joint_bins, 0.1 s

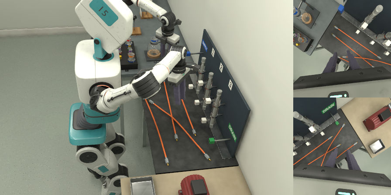R joints 143 32 -123 105 -57 85 -79, 425 -184 313, 11 -13 -99, -68 -73 2, 36. L joints 144 31 -125 102 -55 87 -82, 429 192 315, 6 15 -99, 69 -72 -6, 40. Torso joints 341. Base. Camera 82 -1235 1300, 12 73 -67, 99 -14 3

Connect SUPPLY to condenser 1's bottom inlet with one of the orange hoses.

123 120 123 128 124 119 146 73 121 133 125 131 118 125 142 80 128 128 128 128
